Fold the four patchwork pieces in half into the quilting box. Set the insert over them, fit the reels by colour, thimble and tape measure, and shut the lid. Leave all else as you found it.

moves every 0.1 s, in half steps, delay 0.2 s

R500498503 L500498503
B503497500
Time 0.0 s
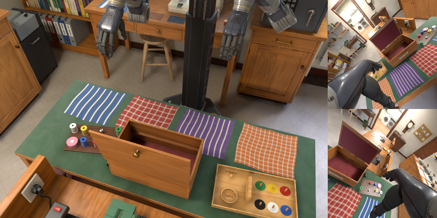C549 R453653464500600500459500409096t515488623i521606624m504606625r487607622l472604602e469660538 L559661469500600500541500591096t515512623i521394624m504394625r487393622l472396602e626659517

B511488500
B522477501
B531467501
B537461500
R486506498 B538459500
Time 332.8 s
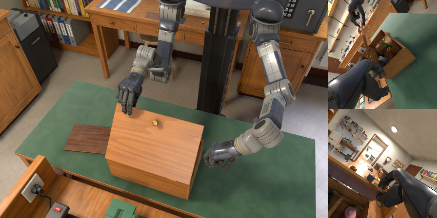C549 R465691416478578442473438426018t515530624i524562625m506563626r490540566l478539560e493728512 L544715371493598481593500464030t515476624i524430626m506431625r490460566l478461560e607686431

R510528528496500501500
R510530525494500502500
R509530524494500502500
R507530522494498502500
R506528521494498502500t499503499
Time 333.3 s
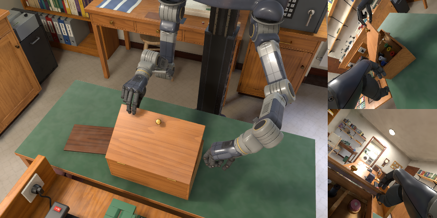C549 R468699422477575438474434430017t515530625i524562625m506563626r490540566l478539560e499734525 L544715371493598481593500464030t515476624i524430626m506431625r490460566l478461560e606686431

R506528518496500501500
R505528516496500501500
R504528515495500504500
R504526515t500502500
R504524512496500501500
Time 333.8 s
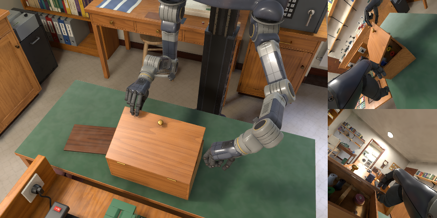C549 R470708427476571434476430433016t514532624i524562625m506563626r490540566l478539560e505737540 L544715371493598481593500464030t515476624i524430626m506431625r490460566l478461560e606686431

R503522510t501501500
R503520510497500500500
R503516508496500501500
R502510506498500501500
hold
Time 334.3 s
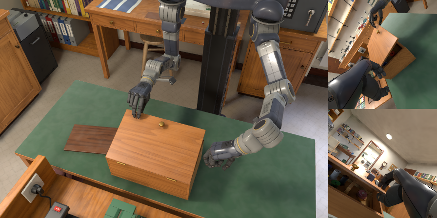C549 R470713430475569432476428435016t515531625i524562625m506563626r490540566l478539560e507737546 L544715371493598481593500464030t515476624i524430626m506431625r490460566l478461560e606686431

hold
Rt501502499
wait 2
R500500503
R501504504498500501500
R503508508
R503508508497500500500t500501500
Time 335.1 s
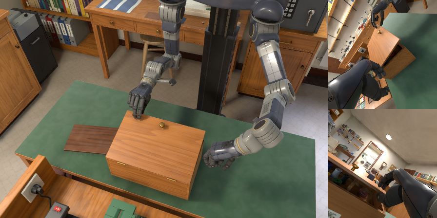C549 R470715430475568431477427436017t515531624i524562625m506563626r490540566l478539560e508737548 L544715371493598481593500464030t515476624i524430626m506431625r490460566l478461560e606686431

R503508508
R502510509
R501508507498500501500
R501506504
R501508504
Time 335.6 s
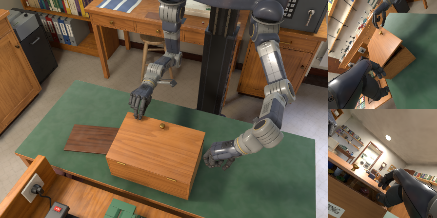C549 R471718431475567430477426437017t515530624i524562625m506563626r490540566l478539560e509737551 L544715371493598481593500464030t515476624i524430626m506431625r490460566l478461560e606686431

R502508506t499502499
R502506506
R501506504
R501508504
R499508506t500502500
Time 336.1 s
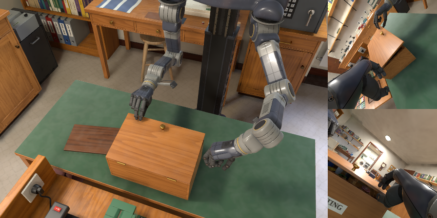C549 R471720432474567430477425437017t515531624i524562625m506563626r490540566l478539560e510736553 L544715371493598481593500464030t515476624i524430626m506431625r490460566l478461560e606686431

R501506504
R501506504
R501506504
R500508503t500503500
R500508503
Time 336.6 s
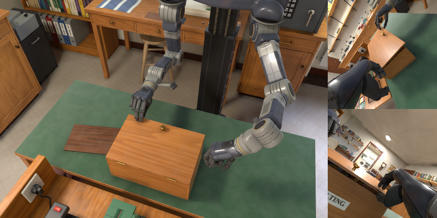C549 R472723433474567430477425437017t515531624i524562625m506563626r490540566l478539560e511736555 L544715371493598481593500464030t515476624i524430626m506431625r490460566l478461560e606686431

R500508503
R501506502
R501504502t500502499
R500504503
R500504503
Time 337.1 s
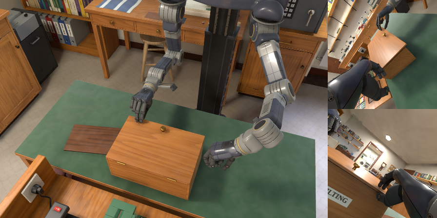C549 R472725433474567430477425437016t515531625i524562625m506563626r490540566l478539560e511736556 L544715371493598481593500464030t515476624i524430626m506431625r490460566l478461560e606686431

R500504503
R501504502
R501504502
R500506503
R500508503t500501500
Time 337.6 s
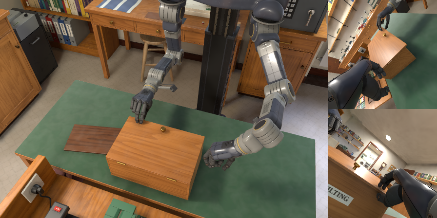C549 R472726433474566430477425438016t515532624i524562625m506563626r490540566l478539560e512736556 L544715371493598481593500464030t515476624i524430626m506431625r490460566l478461560e606686431

R498510501t501500500m500499499
R500512500t500499500m500498499
R500512500
R498500501500500500500m500497500
R498498501502500499500t500499500m500496499
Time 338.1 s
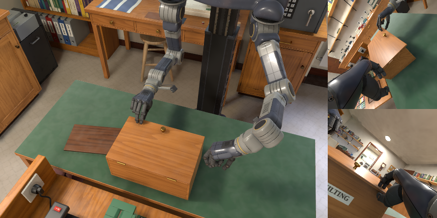C549 R472727433474566429477425438017t515532624i524563626m506565625r490540566l478539560e512736557 L544715371493598481593500464030t515476624i524430626m506431625r490460566l478461560e606686431

Rm500496499
hold
hold
hold
R505502509502500499500t500496500i500503499m500501499 L512492506501498502500t500504501i500497500m500496500
R508500519t500488500i501513499m500511499 L523482510500494503500t500512501i500488500m500488500
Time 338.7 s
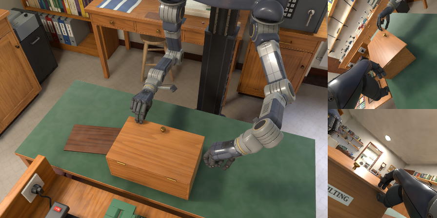C549 R471726433474566429477425438017t515531624i524563625m507563625r490540566l478539560e512736556 L544715371493598481593500464030t515476624i524430626m506431625r490460566l478461560e606686431

R511498530t500480500i501519499m499517499 L534472514501490504500t500520500i500481500m500480500
R512492534t500475500i500528500m499526500 L541468519501488504500t500521500i500479500m500479500
R508486532504500499500t500479500m500522500 L539470523502484506500
R502482529509500498500i499512500m500514500 L534474524503482508500
R496474527512500496500 L530478525505482506500
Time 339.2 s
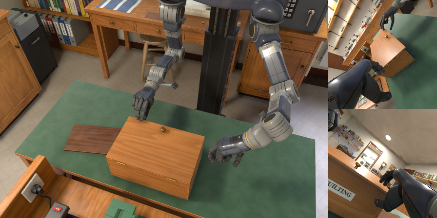C549 R474726439475567430477426437064t515508624i524588625m506586625r490540566l478539560e514734562 L551709374491598480596503472073t515497625i524409626m506409626r490460566l478461560e615691434

R491466527513502494500 L528480526505480506500
R488458527512502496500 L525482529505480506500
R484454528512500496500 L525482531503480508500
R481454528513500494500 L525482531503480508500
R482456529513500494500 L523482533505480506500
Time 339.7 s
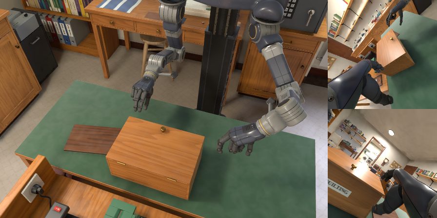C549 R472719445476574438474433430080t515499624i524594625m506595625r490540566l478539560e514735561 L558704380488598482599510488080t515501625i524406626m506405625r490460566l478461560e622697438

R481456531513500494500 L520482535504482505500e523516520
R479456532516500495500 L520482535502482503500
R478456533518500494500 L521482537502482503500
R478458533516500495500 L520482538504482505500
R481466528513500494500 L516484533502486503500
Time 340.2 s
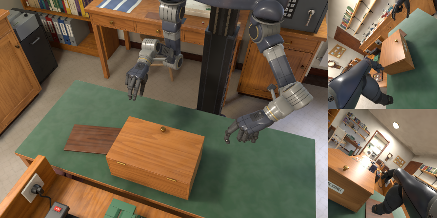C549 R467706454481584449471446421080t515499624i523594625m506595625r490540566l478539560e506737541 L565699390486597482598516509080t515501625i524406626m506405625r490460566l478461560e629704446

R485474520509500495500 L511490524503490500500
R492486512506500498500 L506494513
hold
hold
hold
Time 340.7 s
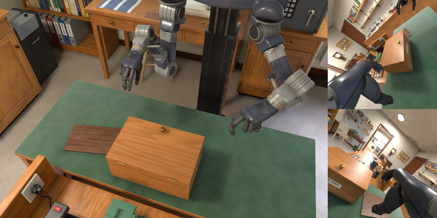C549 R463699460484589457469454417080t515499624i523594625m506595625r490540566l478539560e499735529 L568697396486598483597517519080t515501625i524406626m506405625r490460566l478461560e631706449

hold
hold
hold
hold
R500498503
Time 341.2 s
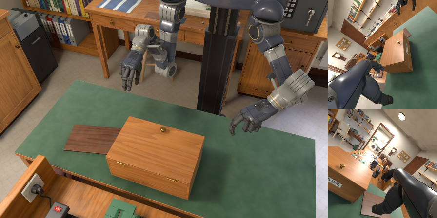C549 R463699460484589457469454417080t515499624i523594625m506595625r490540566l478539560e499735529 L568697396486598483597517518080t515501625i524406626m506405625r490460566l478461560e631706449

hold
hold
hold
hold
hold
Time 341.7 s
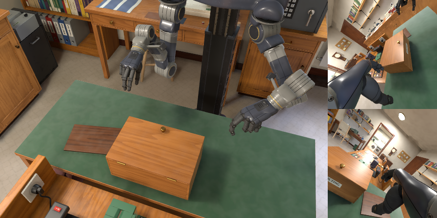C549 R463699460484589457469454417080t515499624i523594625m506595625r490540566l478539560e499735529 L568697396486598483597517518080t515501625i524406626m506405625r490460566l478461560e631706449

done
